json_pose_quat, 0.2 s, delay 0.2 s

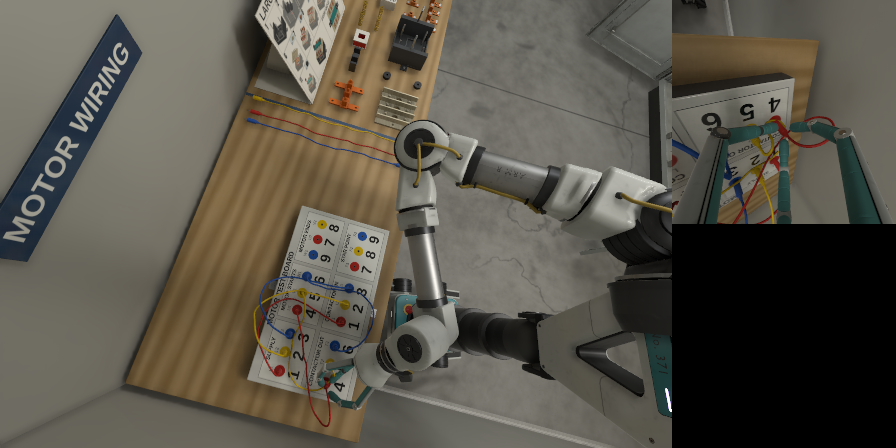R 475 130 78, 45 46 -77, 54 55 64, 21, tips 0 -17 200, 15 8 199, -15 9 200. Base. Camera 565 -60 847, -10 -25 -96, -99 -7 12
{"arm": {"position": [0.475, 0.130, 0.078], "rotation": [0.128, 0.355, 0.871, 0.314], "gripper": 0.021, "thumb": [0.000, -0.017, 0.200], "index": [0.015, 0.008, 0.199], "middle": [-0.015, 0.009, 0.200]}, "base": [0.000, 0.000, 0.000]}

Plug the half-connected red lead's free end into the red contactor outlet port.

{"arm": {"position": [0.477, 0.130, 0.077], "rotation": [0.127, 0.355, 0.872, 0.312], "index": [0.014, 0.009, 0.199], "middle": [-0.014, 0.009, 0.200]}}
